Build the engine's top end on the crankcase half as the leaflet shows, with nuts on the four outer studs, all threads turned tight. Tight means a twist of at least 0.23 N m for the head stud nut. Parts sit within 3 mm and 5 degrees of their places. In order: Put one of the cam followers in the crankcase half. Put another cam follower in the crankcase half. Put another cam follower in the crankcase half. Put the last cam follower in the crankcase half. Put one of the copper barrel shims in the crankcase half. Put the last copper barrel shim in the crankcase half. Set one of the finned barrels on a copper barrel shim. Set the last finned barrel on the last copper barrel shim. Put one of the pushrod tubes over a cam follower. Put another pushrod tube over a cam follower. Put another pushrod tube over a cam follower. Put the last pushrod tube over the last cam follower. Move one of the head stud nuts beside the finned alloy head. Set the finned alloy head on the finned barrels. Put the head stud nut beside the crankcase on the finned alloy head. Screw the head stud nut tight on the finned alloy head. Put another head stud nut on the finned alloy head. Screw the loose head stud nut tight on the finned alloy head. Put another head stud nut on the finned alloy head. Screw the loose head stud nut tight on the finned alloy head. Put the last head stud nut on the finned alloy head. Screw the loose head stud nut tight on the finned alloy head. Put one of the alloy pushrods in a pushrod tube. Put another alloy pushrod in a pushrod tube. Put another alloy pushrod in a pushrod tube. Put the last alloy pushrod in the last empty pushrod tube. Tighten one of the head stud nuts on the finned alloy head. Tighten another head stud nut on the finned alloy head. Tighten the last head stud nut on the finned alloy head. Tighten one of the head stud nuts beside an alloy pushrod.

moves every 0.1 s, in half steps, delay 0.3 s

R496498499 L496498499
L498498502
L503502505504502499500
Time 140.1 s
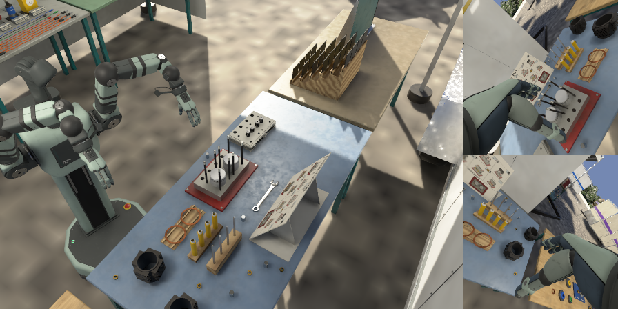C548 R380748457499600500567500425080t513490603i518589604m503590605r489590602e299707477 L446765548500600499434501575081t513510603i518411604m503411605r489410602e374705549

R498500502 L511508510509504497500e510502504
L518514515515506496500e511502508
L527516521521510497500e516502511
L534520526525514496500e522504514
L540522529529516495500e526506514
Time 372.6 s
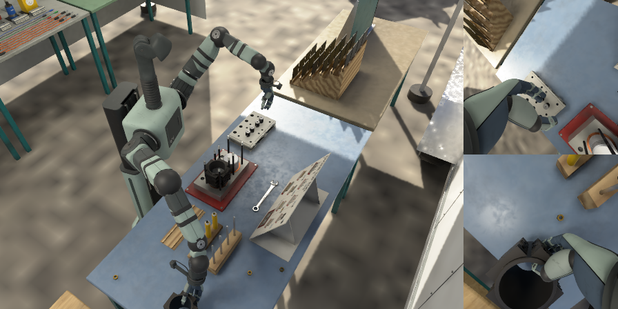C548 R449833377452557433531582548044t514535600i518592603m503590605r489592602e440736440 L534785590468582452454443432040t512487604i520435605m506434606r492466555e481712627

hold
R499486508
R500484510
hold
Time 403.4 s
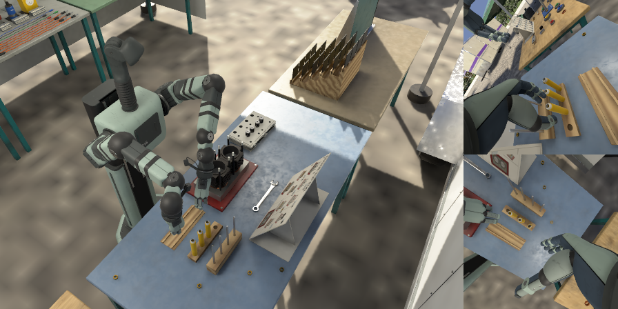C548 R439770428451560564541580457080t513489603i517589604m503589605r490590602e405713461 L461806462499600500510500600037t513486604i520436605m505436605r492467555e473726547

L498540461498476498500
L502536488498484498500
L502522500498492500500
hold
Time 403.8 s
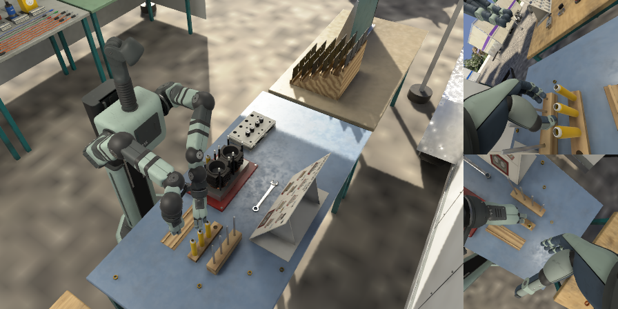C548 R439770428451560564541580457080t513489603i517589604m503589605r490590602e405713461 L460812445500600500487500599037t513486604i520436605m505436605r492467555e464735532

hold
L499498504500500498500
hold
L499502504
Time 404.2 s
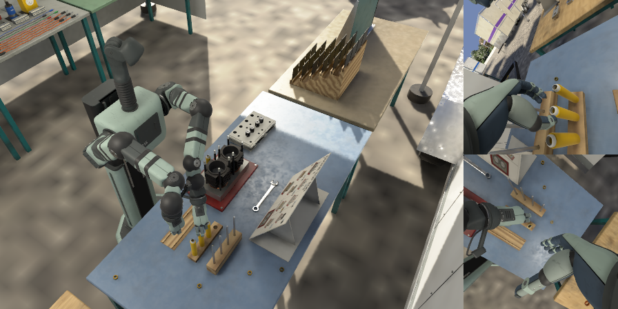C548 R440770428451560564541580457080t513489603i517589604m503589605r490590602e405713461 L460817444500600500481500598037t513486604i520436605m505436605r492467555e463737531

L499516504
L499532506
L499536506
L499532504e505530493
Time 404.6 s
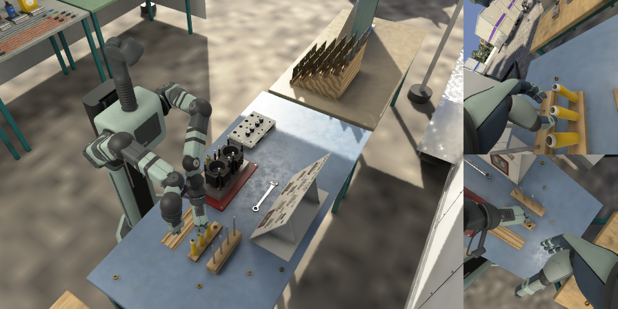C548 R439770428451560564541580457080t513489603i517589604m503589605r490590602e405713461 L460817444501600500481500598037t513486604i520436605m505436605r492467555e463737531

L499520504500498500500e505524495
hold
L499498504500500500500
Lt500498500i500501500m500501500
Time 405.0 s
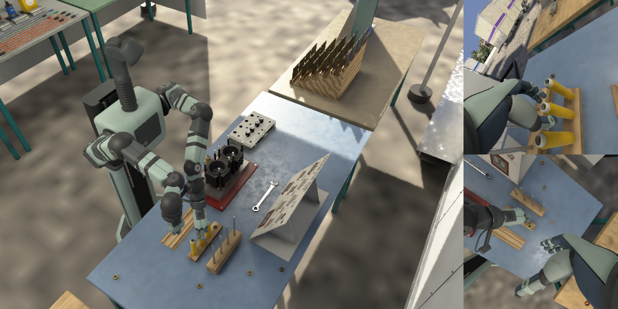C548 R439770428451560564541580457080t513489603i517589604m503589605r490590602e405713461 L460825444500600500481500598037t513486604i520436605m505436605r492467555e464742530

Lt500494500i500505500m500504500
Lt500491500i500508500m500508500
Lt500489500i500510500m500510500
Lt500498500i500501500m500501500
Lt500492498i499503499m500503499r500500499
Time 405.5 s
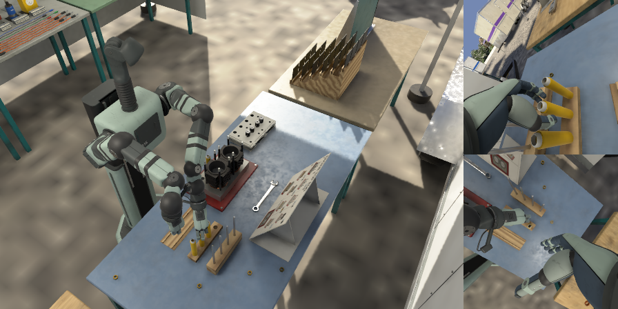C548 R439770428451560564541580457080t513489603i517589604m503589605r490590602e405713461 L460825444500600500481500598031t513482604i520438605m505438605r492467555e464742530

Lt501486495i499506498m500506497r500500497
Lt502481494i499510498m500509497
L500496502m500509497
L500486502t501484495r500500498
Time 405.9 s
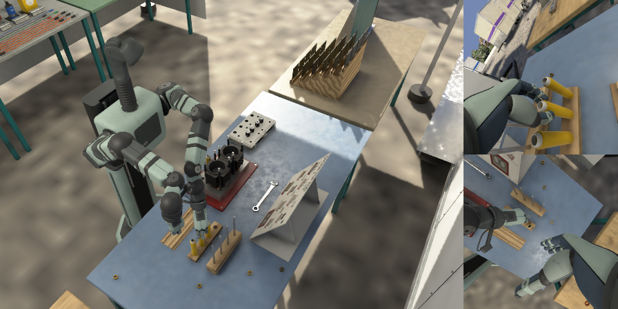C548 R439770428451560564541580457080t513489603i517589604m503589605r490590602e405713461 L460825444500600500481500598019t513475604i520444605m505443605r492466555e464742530

L499474504m500509497r500500498
L499472504r500500498
L497476504r500500498
L497486504
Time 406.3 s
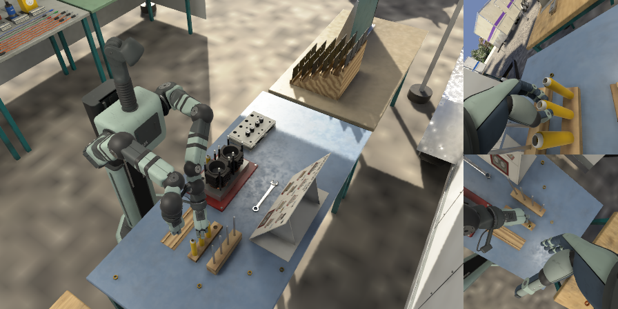C548 R439770428451560564541580457080t513489603i517589604m503589605r490590602e405713461 L460824444500600500481500598016t513473604i520446605m505444605r492466552e464741530

L500494502r500499498
hold
hold
Lr500499499
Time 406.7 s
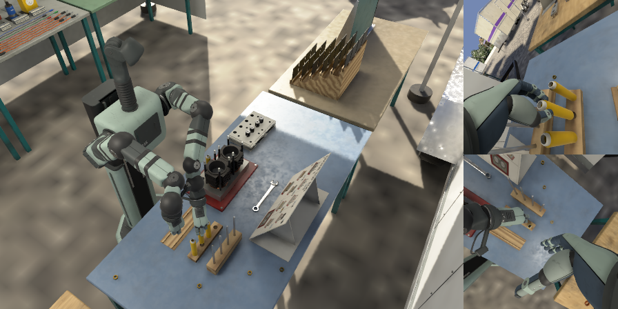C548 R439770428451560564541580457080t513489603i517589604m503589605r490590602e405713461 L460820444500600500481500598016t513473604i520446605m505444605r492466550e464739531

hold
L499498506
L501498506r500499499
hold
hold
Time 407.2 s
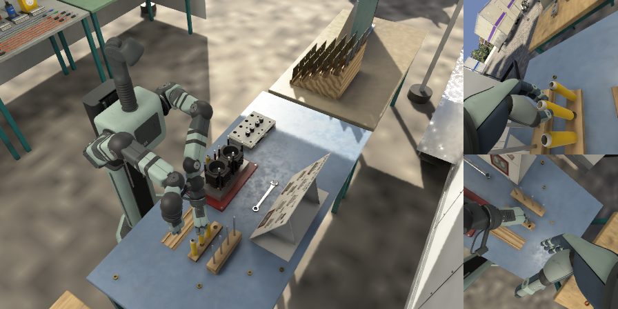C548 R439770428451560564541580457080t513489603i517589604m503589605r490590602e405713461 L460820444500600500481500598016t513473604i520446605m505444605r492465548e464739531

hold
L497472504500504500500
L497444504500510500500
L499420508498514500500
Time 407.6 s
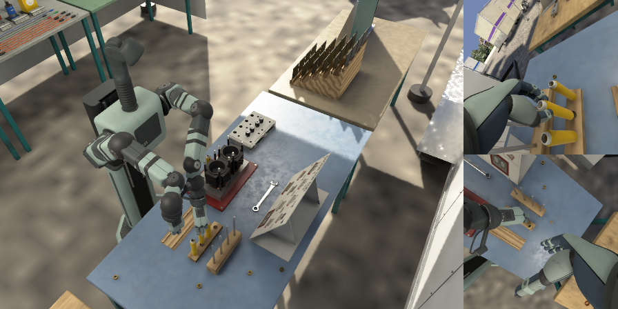C548 R439770428451560564541580457080t513489603i517589604m503589605r490590602e405713461 L460820445500600500481500598016t513473604i520446605m505444605r492464547e464739531

L500406514498518500500
L502402525500522500500
L506404537500524500500
L509414554500524502500
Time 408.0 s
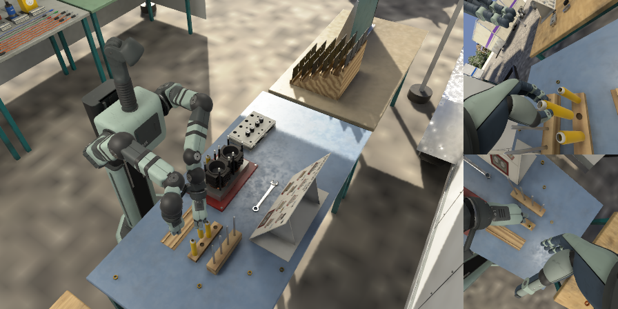C548 R439770428451560564541580457080t513489603i517589604m503589605r490590602e405713461 L460804446501600499491501600016t513473604i520446605m505444605r492464547e464729536

L511424571500524502500e531462572
L514440584500524500500e534470579
L515454592500522500500
L516468598500522500500
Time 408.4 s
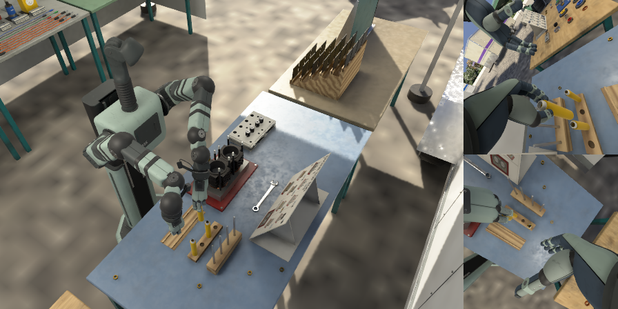C548 R439770428451560564541580457080t513489603i517589604m503589605r490590602e405713461 L462785457500600499510501600016t513473604i520446605m505444605r492464547e468718550

L516478600502520500500
L518484600502518500500
L518486600500520500500
L517484602500520502500
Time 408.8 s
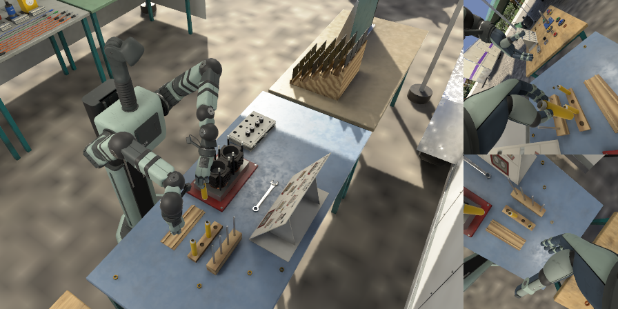C548 R439770428451560564541580457080t513489603i517589604m503589605r490590602e405713461 L465777478501600499526501597016t513473604i520446605m505444605r492464547e474712571

L517484602502518500500e511510591
L515486602502518500500
L516486600500518500500
L518486600500520500500
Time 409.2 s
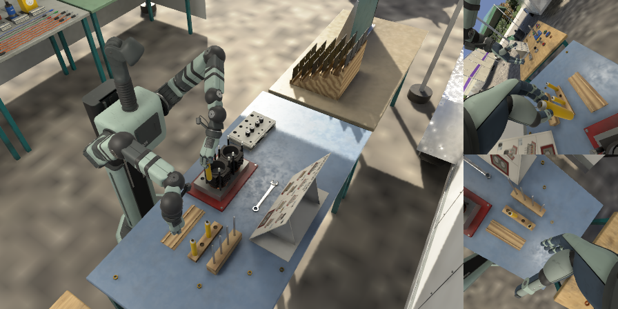C548 R440770428451560564541580457080t513489603i517589604m503589605r490590602e405713461 L470774500500600498540501592016t513473604i520446605m505444605r492464547e477713592

L518484600502520500500t502484494i498508497
L516484600502518500500
L516486600502518500500
L515492602502520500500e490534559
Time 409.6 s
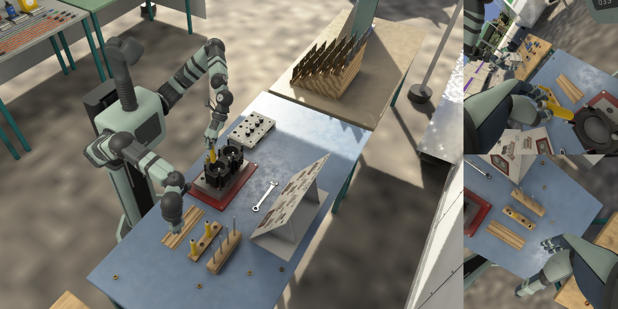C548 R440770429451560564541580457080t513489603i517589604m503589605r490590602e405713461 L474771522500600498553502585016t513473604i520446605m505444605r492464547e475716612

L516500600502522500500e500546551
L516518596502524500500e504546537
L515536590502526500500e508542528
L512560573502526500500e510534516
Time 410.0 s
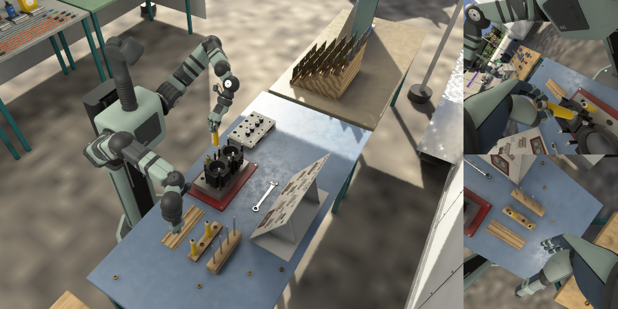C548 R439770429451560564541580457080t513489603i517589604m503589605r490590602e405714461 L477770544500600497566502575016t513473604i519446605m505444605r492464547e472725627

L509578554502526498500e509524506
L504592535504524499500
L501596518504522499500
L499596508502520498500
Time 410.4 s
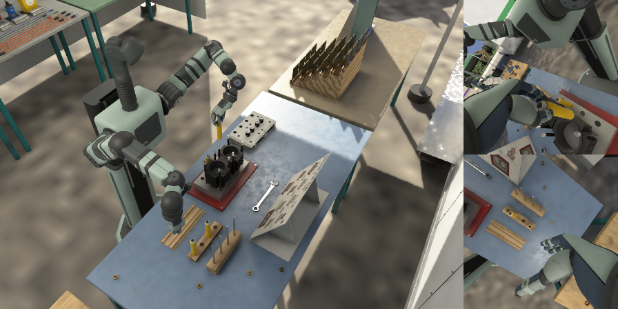C548 R440770429451560564541580457080t513489603i517589604m503589605r490590602e405714461 L481783560499600497579503561016t513473604i519446605m505444605r492464547e473734633

L498590502500518500500
L498570500500514500500
L498546500500508498500
L496522499500504498500
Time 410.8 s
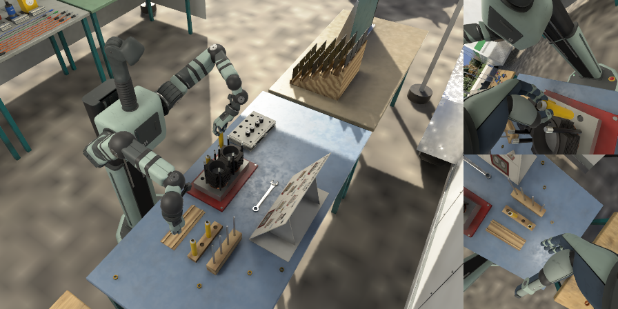C548 R440770429451560564541580457080t513489603i517589604m503589605r490590602e405714461 L481804563498600499588502547016t513473604i519446605m505444605r492464547e478737629

hold
hold
hold
hold
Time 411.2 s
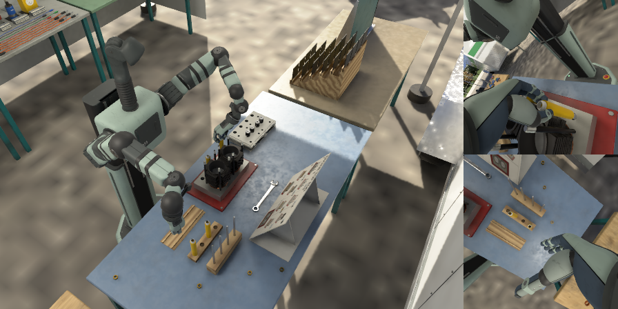C548 R440770429451560564541580457080t513489603i517589604m503589605r490590602e405713461 L481811563499600499590501543016t513473604i519446605m505444605r492464547e480738627

Lt501485495m499509496
hold
L496498497
hold
hold
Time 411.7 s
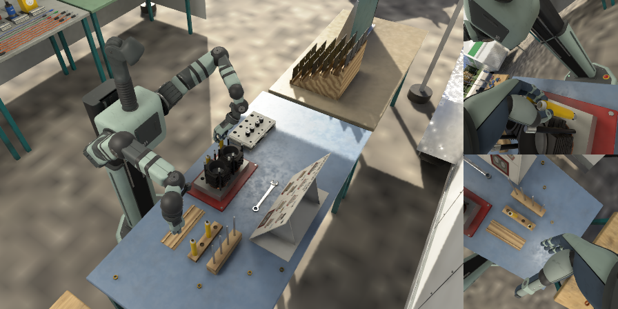C548 R440770429451560564541580457080t513489603i517589604m503589605r490590602e405714461 L481811563499600499590501544016t513473604i519446605m505445605r492464547e480738627

hold
L498508500502500500500
L500520498504500501500
L500520498
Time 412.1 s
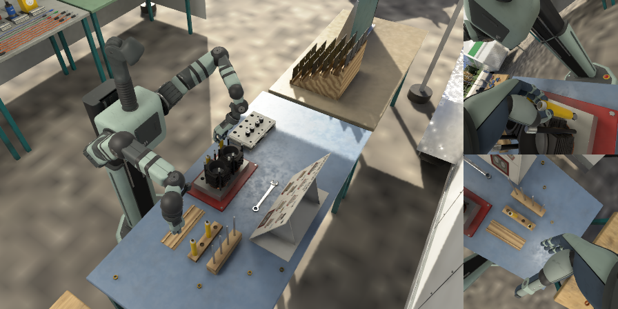C548 R440770429451560564541580457080t513489603i517589604m503589605r490590602e405713461 L481811562499600499590501544016t513473604i519446605m504445604r492464547e480737627

L498516500
L498514502
L496514501
hold
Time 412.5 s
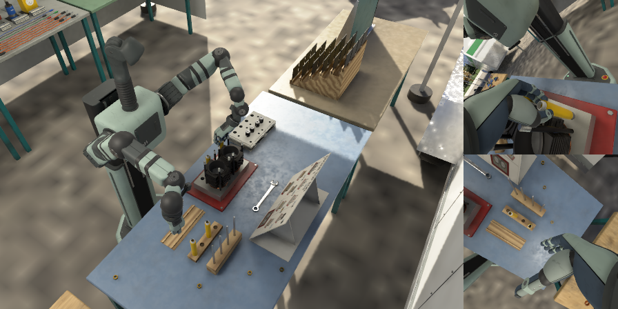C548 R440770429451560564541580457080t513489603i517589604m503589605r490590602e405714461 L481814562499600500590501544016t513473604i519446605m504445604r492464547e481738624

L498500500
hold
hold
Lt500488496i500506498m500506498
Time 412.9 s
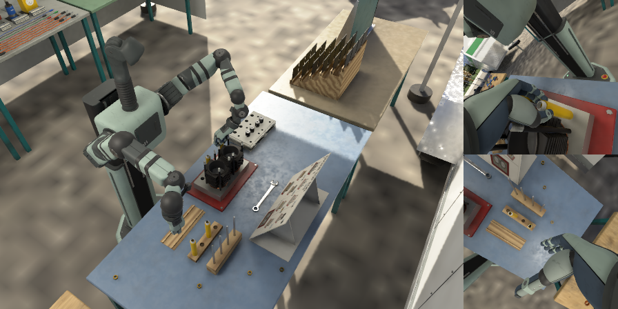C548 R440770429451560564541580457080t513489603i517589604m503589605r490590602e405713461 L481817562499600500590501544016t513473604i519446605m504445604r492464547e482738624

Lt500496499i500502499m500502499
Lt500501500i500499500m500499500
hold
Lt500501500i499499500m500499500
Li500499500m500499500
Lt500502500i500497500m500497500
Lt500502500
Lm500499500
Lt500503500r500501503
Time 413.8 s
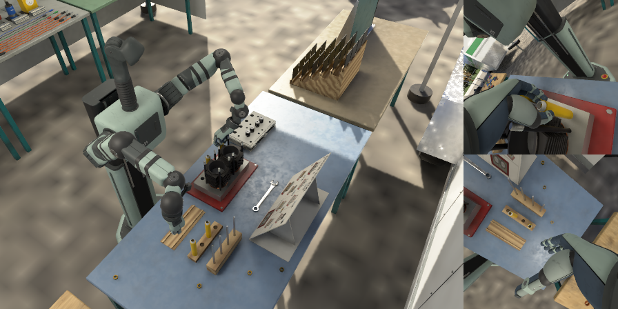C548 R440770429451560564541580457080t513489603i517589604m503589605r490590602e405714461 L481817562499600500590501544021t513476604i519443605m504442604r492464547e482739624

Lt500503500r500502505
L498486500m501500501r500502506
L498474500i500499501r500501505
L496470499
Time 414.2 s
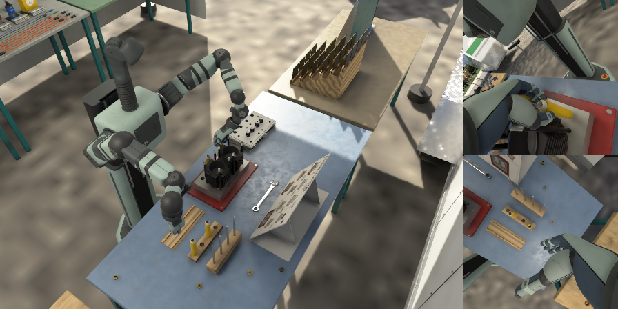C548 R440770429451560564541580457080t513489603i517589604m503589605r490590602e405713461 L481817562499600500590501544025t513479604i519441605m504441604r492465550e482739624

L496474501r500500502
Lt500501500
Lm500499500
L498498500
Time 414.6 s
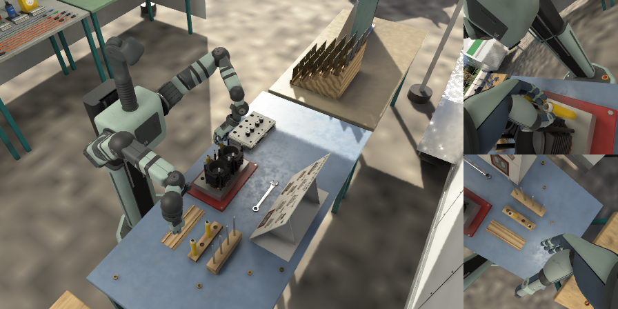C548 R440770429451560564541580457080t513489603i517589604m503589605r490590602e405713461 L481811562499600500590501544027t513480604i519440606m505441605r492466555e480737625

hold
R498500502498498500500 L496494499
R503508505495492495500 L496478501
R513516508491486490500 L498458502
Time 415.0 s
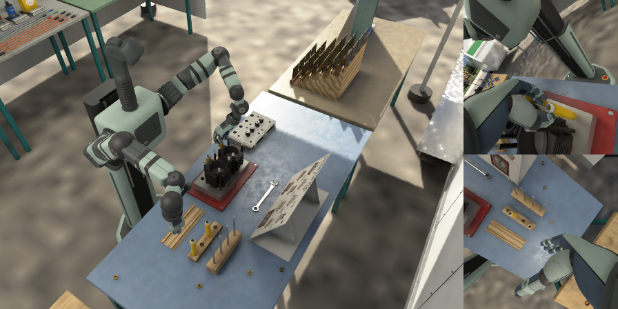C548 R440770429451560564541580457080t513489603i517589604m503589605r490590602e405714461 L481811562499600500590501544028t513481604i519440606m505440605r492466555e480736625

R518522513488480488500 L498438500
R524528516485476483500 L498424500
R528530517483474481500 L496420499
R526530516485474481500 L496426499
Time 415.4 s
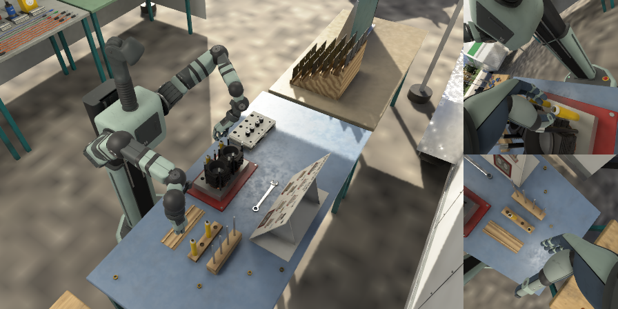C548 R443773430448566554550575457080t513489603i517589604m503589605r490590602e402712460 L481802562499600500590501544028t513481604i519440606m505440605r492466555e478733626

R526530516485474481500 L498444500
R526532514487472480500 L498462500
R522534514488472478500 L498480500
R516538513489472478500
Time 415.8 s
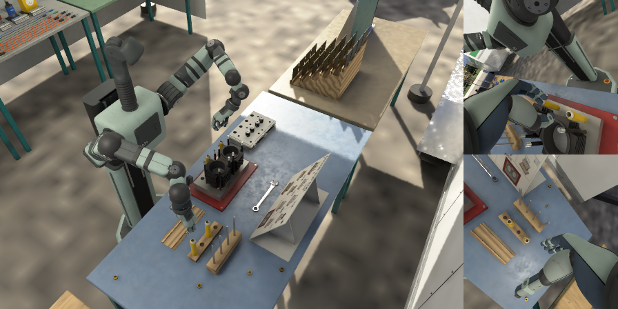C548 R449781433449579535569561461080t513489603i517589604m503589605r490590602e396711457 L481787562499600501590501544028t513481604i519440606m505440605r492466555e474727626

R509540510494474477500
R501542504496474475500e463522457
R498544502496472475500
R494546501496472475500
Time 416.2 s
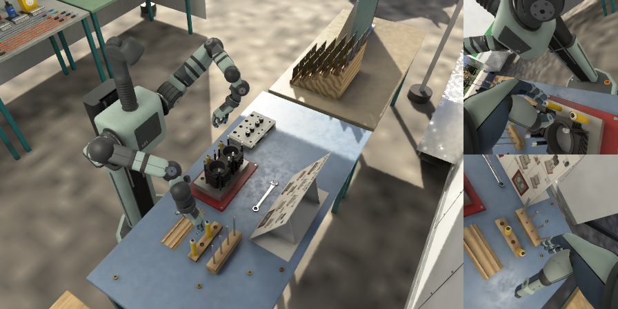C548 R454790435458589518585546473080t513489603i517589604m503589605r490590602e389712451 L481785562499600501590501544028t513481604i519440606m505440605r492466555e474725626

R494546501498474475500
R494546501498474475500
R492548501496472477500
R492548501496472477500
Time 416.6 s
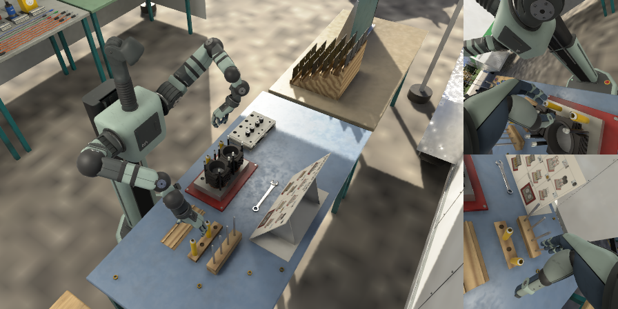C548 R454800436473596509596528492080t513489603i517589604m503589605r490590602e380717442 L481785562499600501590501544028t513481604i519440606m505440605r492466555e474725626

R494546501498474477500
R494542499498476477500
R494534501497480481500
R494524501498486488500
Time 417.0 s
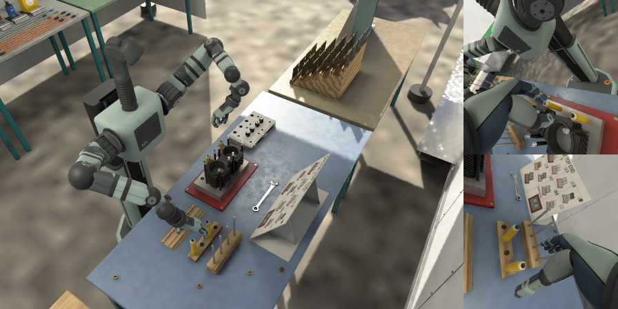C548 R454811436490599502599510512080t513489603i517589604m503589605r490590602e374725435 L481785562499600501590501544028t513481604i519440606m505440605r492466555e474725626

hold
hold
hold
hold
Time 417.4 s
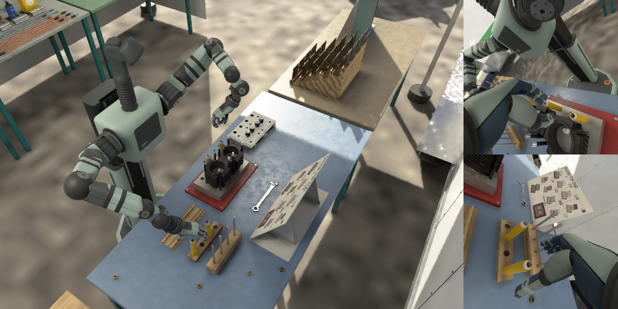C548 R454816435500600500597500522080t513489603i517589604m503589605r490590602e371730432 L481785562499600501590501544028t513481604i519440606m505440605r492466555e474725626

R498500500
hold
R498498500 L498500502
hold
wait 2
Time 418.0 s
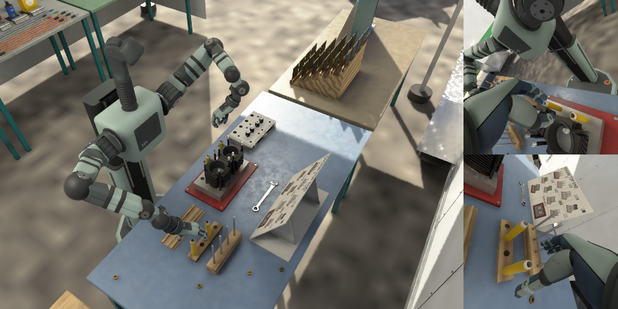C548 R454816435500600500597500522080t513489603i517589604m503589605r490590602e371730432 L481785562499600501590501544028t513481604i519440606m505440605r492466555e474725626

hold
Ri501500500m501500500r500493501
Ri502500500r500468497
Rm502500500r501447476
Rr502455458
Rr502476460
hold
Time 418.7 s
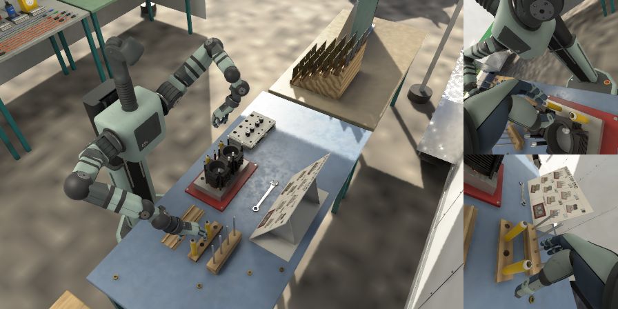C548 R454816435499600500597500522080t513489603i519589604m504589605r490569602e371730432 L481785562499600501590501544028t513481604i519440606m505440605r492466555e474725626

hold
Rr500500496
Rt500503501i501494501m500496500r500501497
Rt500507501i501490501m500492500
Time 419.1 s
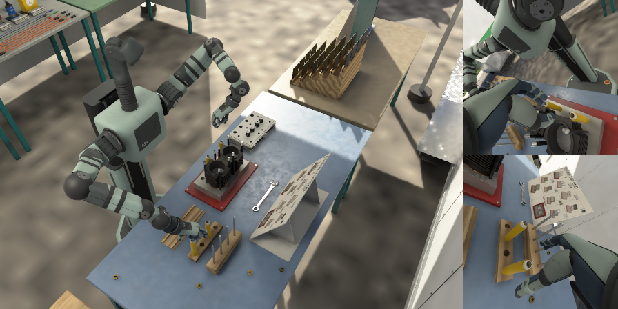C548 R454816435499600500597500522080t513489603i519589604m505589605r492533559e371730432 L481785562499600501590501544028t513481604i519440606m505440605r492466555e474725626

Rt500510501i500488500m500490500
Rt499511500i500489500m500489500
Rt499510500i500490500m500489500
Rt500511500i500490500m500489500
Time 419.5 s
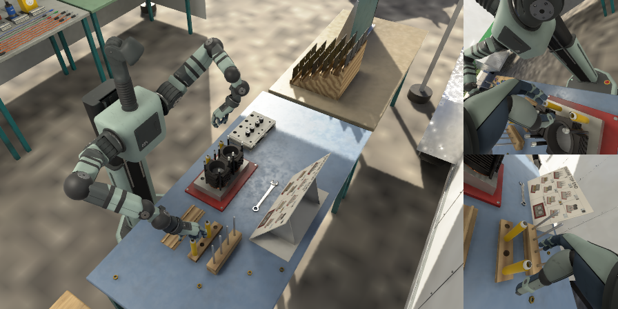C548 R454816435499600500597500522072t513496605i520579605m505582605r492534556e371730432 L481785562499600501590501544028t513481604i519440606m505440605r492466555e474725626

Rt500511500i500495500m500489500
Rt500505500i500495500m500495500
Rt500504500m500495500
Rt500499500i500499500m501500500
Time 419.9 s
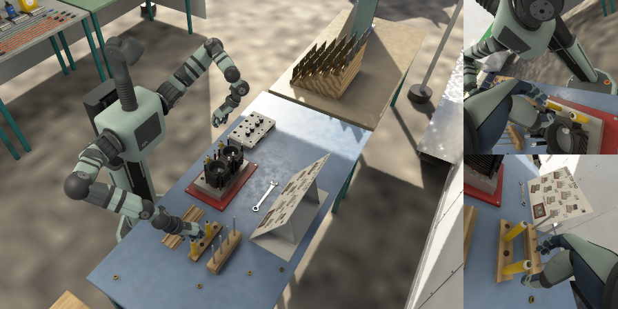C548 R454816435499600500597500522046t513509605i520567605m505569605r492534556e371730432 L481785562499600501590501544028t513481604i519440606m505440605r492466555e474725626

Rt500507499i500497499m500496499r500500499
Rt500501500i500499500m500499500r499500500
Rt500501500
Rt501509499i500495500m500496500r500500499
Rt500501500i500500501m500500501r501500500
Ri500501500m500501500
Rr500500501
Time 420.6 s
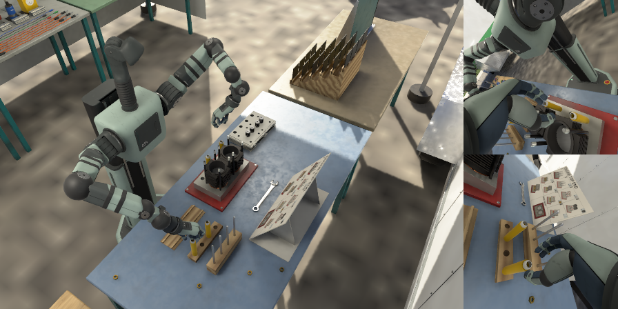C548 R454816435499600500597500522035t513515604i520563605m505563605r491534555e371730432 L481785562499600501590501544028t513481604i519440606m505440605r492466555e474725626

R496500499500498500500m500501500
hold
hold
hold
hold
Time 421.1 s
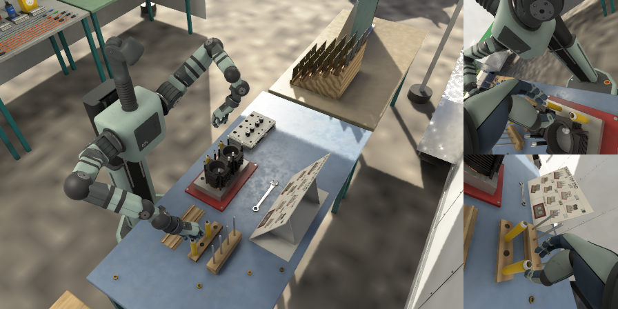C548 R454816435499600500597501523036t513515604i520564605m505564605r492534556e371730432 L481785562499600501590501544028t513481604i519440606m505440605r492466555e474725626

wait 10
R498516502500500498500
R498534502
R498538502
R498534502e512524492
R500520502
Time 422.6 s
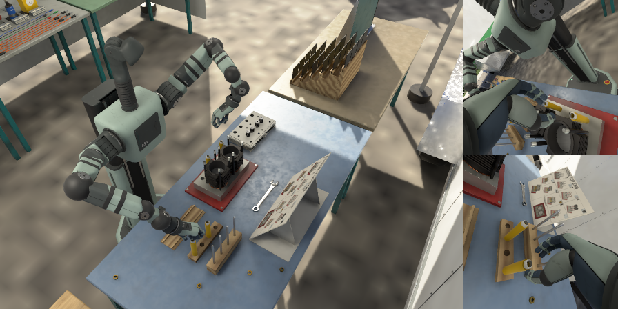C548 R453819435500600501597500523036t513515604i520564605m505564605r492534556e372732431 L481785562499600501590501544028t513481604i519440606m505440605r492466555e474725626

hold
hold
Rt500502500i500498500m500498500
Rt500505500i500495500m500495500
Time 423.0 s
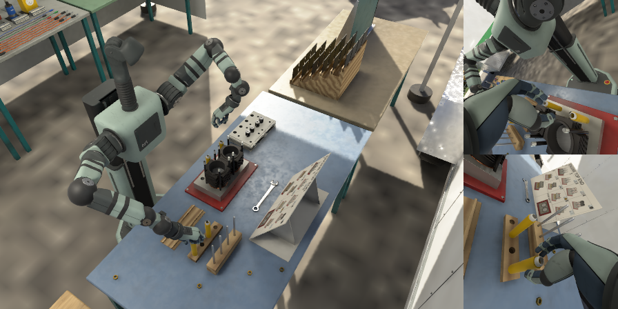C548 R454825435500600501597500523036t513515604i520564605m505564605r492534556e373735430 L481785562499600501590501544028t513481604i519440606m505440605r492466555e474725626

Rt500509500i500492500m500491500
Rt500510500i500490500m500490500
Rt500503500i500499500m500498500r500500499
Rt501509498i499495499m500496498r500500498
Rt501515495i499494498m500493497r500500497
